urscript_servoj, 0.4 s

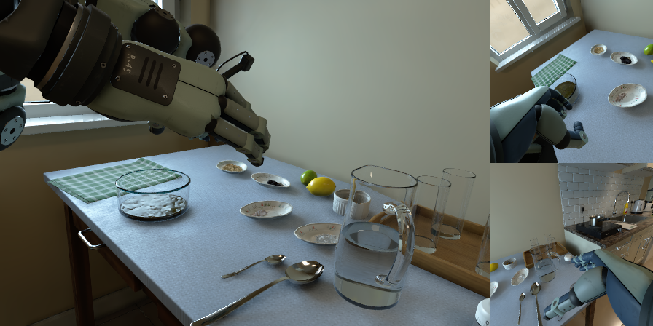R joints 145 49 60 111 35 -7 13, 531 -95 318, 13 78 -61, 99 -16 0, 81, tips 13 -10 103, 18 89 104, 3 90 105, -11 90 102. L joints 156 -15 3 96 43 -62 111, 486 266 219, 38 12 -92, 66 -73 18, 16, tips 14 -19 90, 14 -58 92, 5 -36 63, -9 -34 56. Torso joints 581. Camera 584 -422 386, -5 96 -28, 100 6 4
servoj([2.5355, 0.8629, 1.0529, 1.9381, 0.6101, -0.1184, 0.2259]) # right
rq_move(0) # right
set_thumb([0.013, -0.010, 0.103]) # right
set_index([0.018, 0.089, 0.104]) # right
set_middle([0.003, 0.090, 0.105]) # right
set_ring([-0.011, 0.090, 0.102]) # right
servoj([2.7178, -0.2621, 0.0591, 1.6747, 0.7570, -1.0825, 1.9395]) # left
rq_move(204) # left
set_thumb([0.014, -0.019, 0.090]) # left
set_index([0.014, -0.058, 0.092]) # left
set_middle([0.005, -0.036, 0.063]) # left
set_ring([-0.009, -0.034, 0.056]) # left
set_torso([0.581])

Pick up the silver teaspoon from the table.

servoj([2.4758, -0.2886, 0.1943, 1.5019, 0.8885, -1.0823, 1.8486]) # left
rq_move(213) # left
set_thumb([0.014, -0.021, 0.091]) # left
set_middle([0.005, -0.037, 0.063]) # left
set_ring([-0.009, -0.034, 0.055]) # left
